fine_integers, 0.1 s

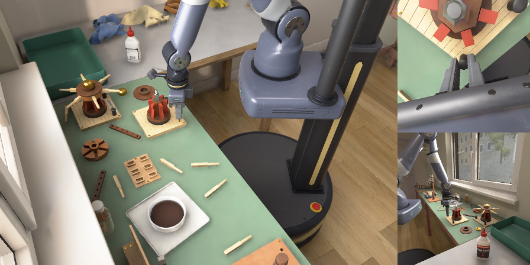R 376 119 51, 0 0 -100, -2 -100 0, 16. Base. Camera 302 968 833, 1 -70 -72, -100 -2 1
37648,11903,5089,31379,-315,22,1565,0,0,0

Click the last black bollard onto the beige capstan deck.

37690,11953,4768,31367,-315,-129,15,3,8,1
